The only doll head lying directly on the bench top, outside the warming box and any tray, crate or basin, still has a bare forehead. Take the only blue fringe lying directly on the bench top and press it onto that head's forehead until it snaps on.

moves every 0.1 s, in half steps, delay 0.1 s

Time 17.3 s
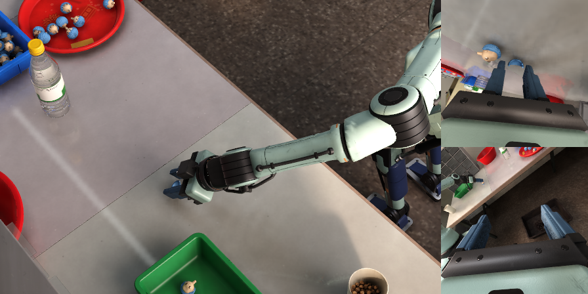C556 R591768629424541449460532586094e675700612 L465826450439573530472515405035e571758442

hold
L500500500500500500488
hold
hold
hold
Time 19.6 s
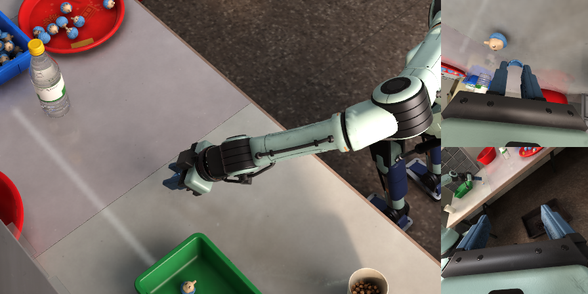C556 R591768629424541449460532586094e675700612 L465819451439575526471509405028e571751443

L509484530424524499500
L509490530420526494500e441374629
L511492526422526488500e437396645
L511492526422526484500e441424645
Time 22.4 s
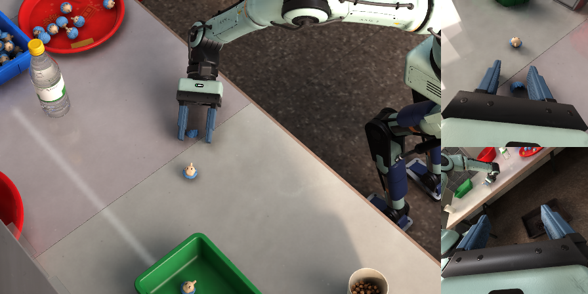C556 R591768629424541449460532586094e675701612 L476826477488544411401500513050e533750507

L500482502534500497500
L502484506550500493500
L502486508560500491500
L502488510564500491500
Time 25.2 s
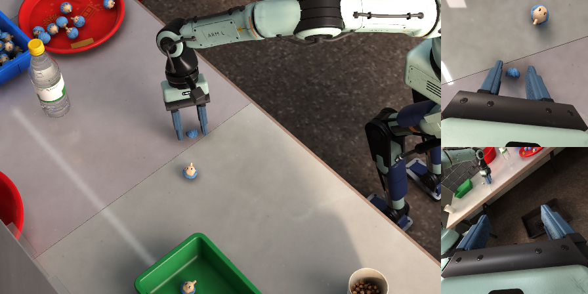C556 R591768629424541449460532586094e675700612 L475828483509592462403500477044e537744492

L500508500
L500510500500500502500
L500512500
L500500500500500500500
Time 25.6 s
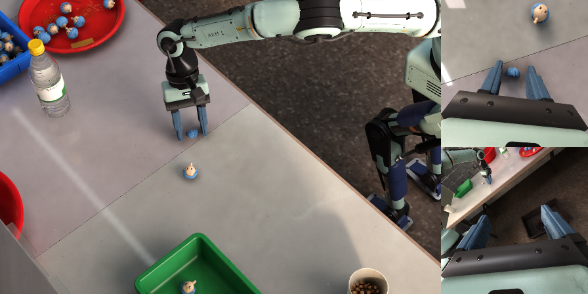C556 R591768629424541449460532586094e675700612 L474828483509592461403500477044e537745492

hold
hold
hold
hold
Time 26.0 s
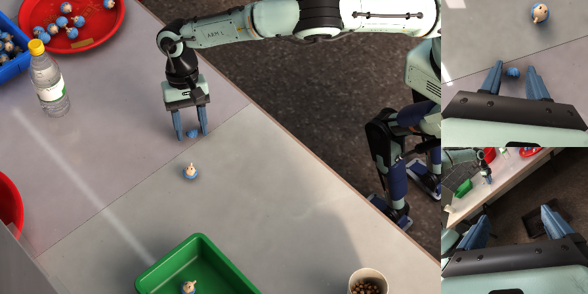C556 R591768629424541449460532586094e675700612 L474828483509592461403500477044e537745492

hold
L500500500500500500479
hold
hold
hold
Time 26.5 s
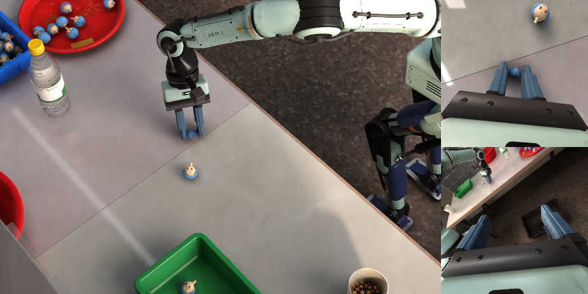C556 R591768629424541449460532586094e675700612 L475828483509592461403500477028e537745492

hold
L500494500
L500488500
L500482500
L500480500
hold
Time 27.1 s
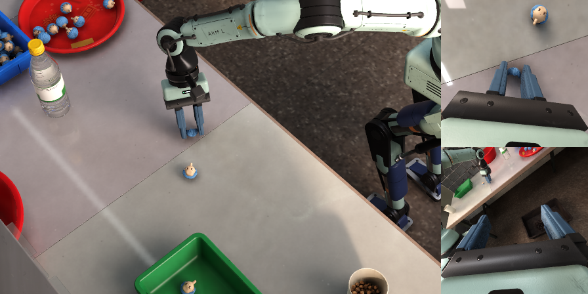C556 R591768629424541449460532586094e675700612 L475827483509592461403500477028e537744492

L500492500
hold
hold
hold
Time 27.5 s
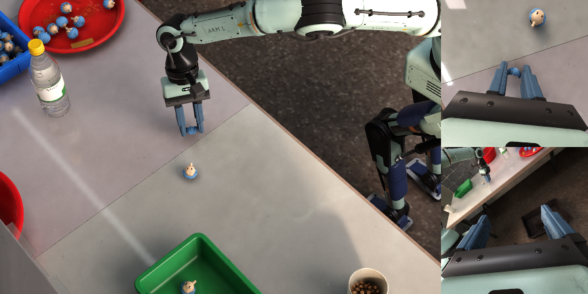C556 R591768629424541449460532586094e675700612 L475825483509592461403500477028e537742492

L500488494502502500500
L500476488502506500500
L499460470506514498500
L499456454508524498500
L499462430510532496500
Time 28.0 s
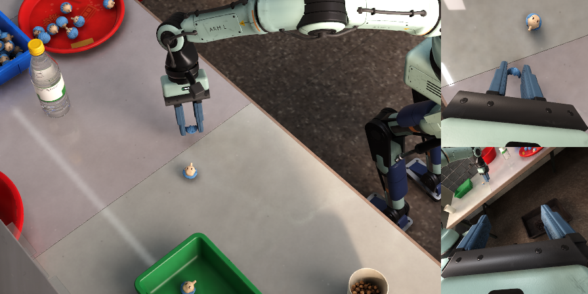C556 R591768629424541449460532586094e675700612 L474821481508592462402500481028e539740491

L500476418512538496500
L500490418512536496500
L499500426510532498500
L499504446506522500500
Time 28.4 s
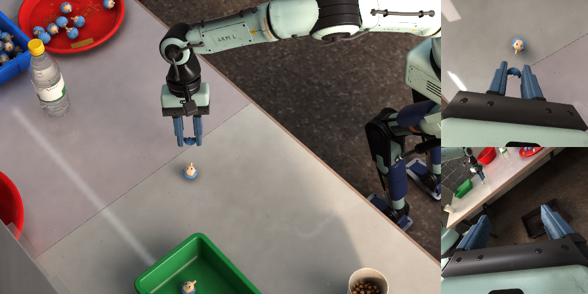C556 R591768629424541449460532586094e675700612 L474816468503595468400503502028e543736483

L499506462502514500500
L498504482
L500502492500502500500
hold
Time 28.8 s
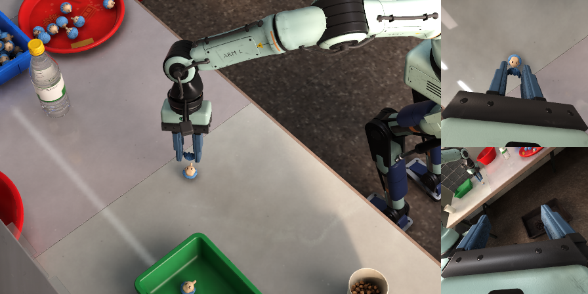C556 R591768629424541449460532586094e675700612 L474817460500595470401504512028e545736479

hold
L500500500
L500502498
L498504490
L496510480498500498500
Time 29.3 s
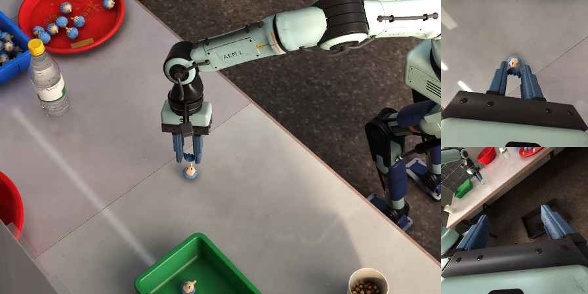C556 R591768629424541449460532586094e675700612 L474817460500595470401503512028e545736479

L497520474496500496500
L496530476494500496500
L498530484
L498526492
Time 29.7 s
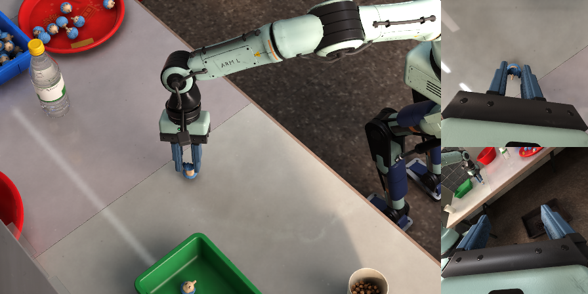C556 R591768629424541449460532586094e675700612 L474821455502595468401506512028e544740478

L500520500
L500516502
L500512502
L500510502
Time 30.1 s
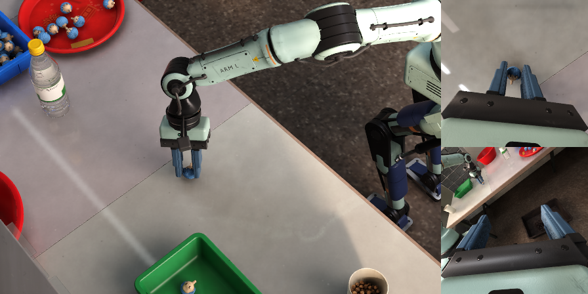C556 R591768629424541449460532586094e675700612 L473824455501595468401506512028e543742478

L500508502
L500508500
L500506500500500498500
hold
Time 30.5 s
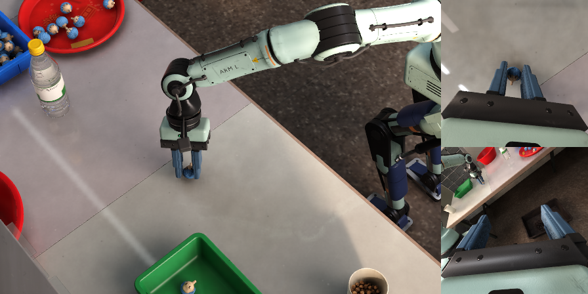C556 R591768629424541449460532586094e675700612 L473825455501595467401505512028e542743478

hold
hold
L502506500
L502508500
hold
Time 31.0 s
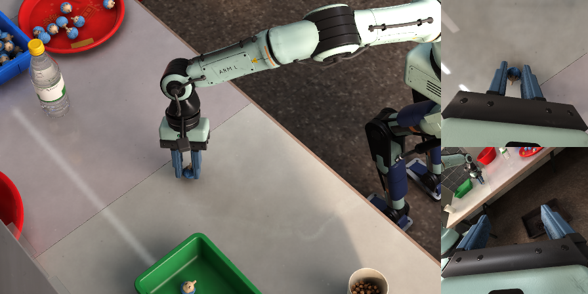C556 R591768629424541449460532586094e675700612 L473825455502595467401506512028e542743478

L502510500
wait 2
L502502500
L502496500
L502492500
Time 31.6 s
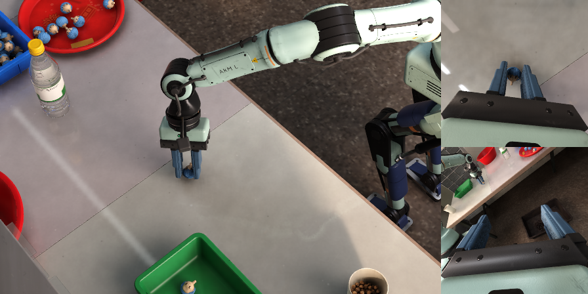C556 R591768629424541449460532586094e675700612 L473825455502594467401506512028e542743478

L500490498
L500492498
hold
hold
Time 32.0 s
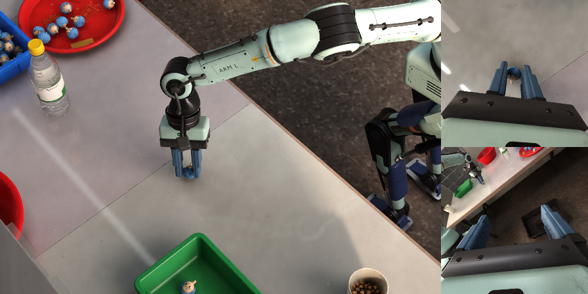C556 R591768629424541449460532586094e675700612 L473824455502595467401506512028e542742478

hold
L500490502
L500482504e506492494
L502474510e508484498
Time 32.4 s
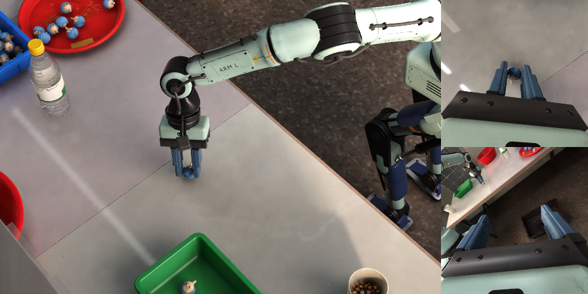C556 R591768629424541449460532586094e675700612 L473823455502595467401506512028e542742478

L504474516
L502480520
L502486518
L502494512
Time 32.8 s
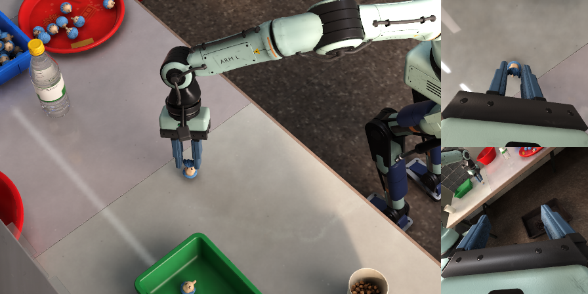C556 R591768629424541449460532586094e675700612 L474819458502595467401506512028e543739478

hold
hold
hold
L498502492
L496508484502502498500
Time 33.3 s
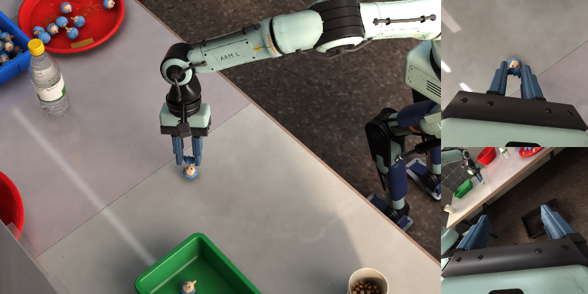C556 R591768629424541449460532586094e675700612 L474818459502595468401506512028e544738479

L496516478
L496522478502502496500
L498524486
L498520494
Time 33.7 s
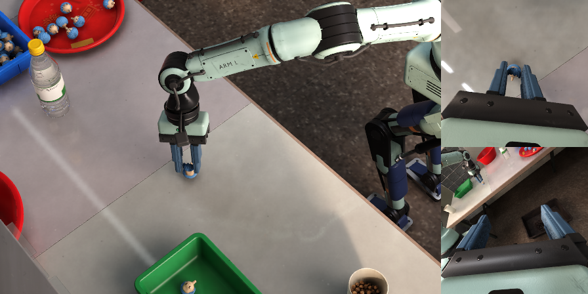C556 R591768629424541449460532586094e675700612 L473821455503595469401508513028e543741478

L500518500
L500514502
L500512502
L500510502
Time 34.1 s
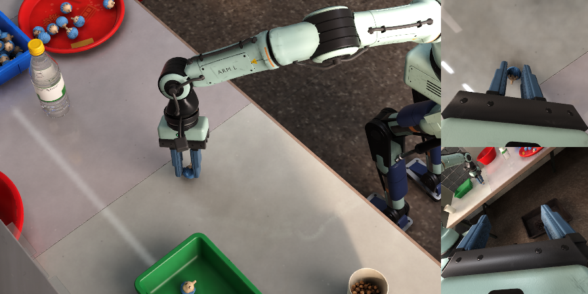C556 R591768629424541449460532586094e675700612 L473824455504595468401508513028e542744478

L500508500
L500508500
L502508500
L502510500
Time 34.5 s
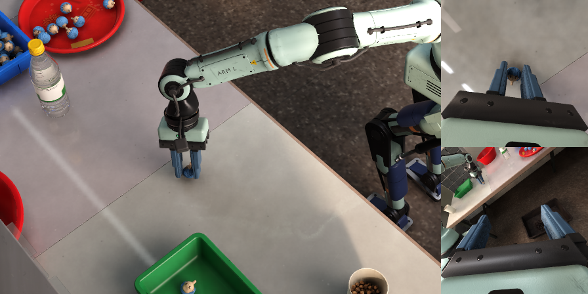C556 R591768629424541449460532586094e675700612 L473825455503595468401508513028e542745478

L502510500
hold
hold
L500500500500500500500
hold
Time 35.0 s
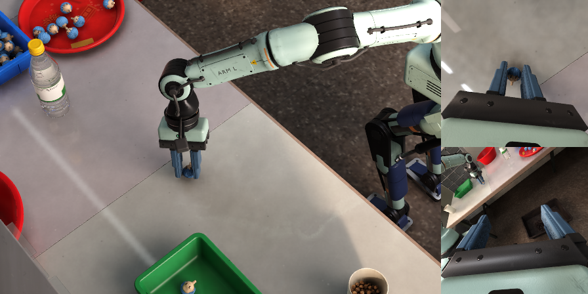C556 R591768629424541449460532586094e675700612 L473825455503595468401508513028e542745478

hold
hold
hold
hold
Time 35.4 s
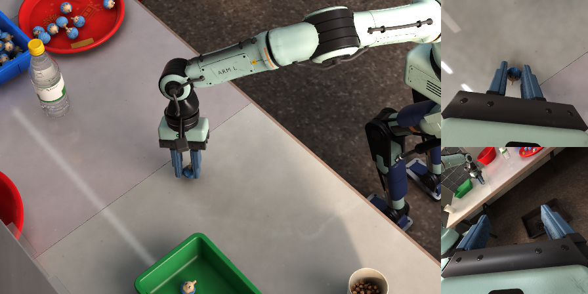C556 R591768629424541449460532586094e675700612 L473825455503595468401508513028e542744478

hold
hold
L500502500500500500509
L500506500
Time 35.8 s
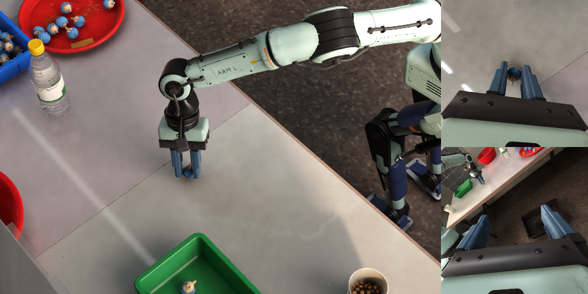C556 R591768629424541449460532586094e675700612 L473825455503595468401508513028e542744478

L502508500502500498500
L502506500
L502504500
L502500498
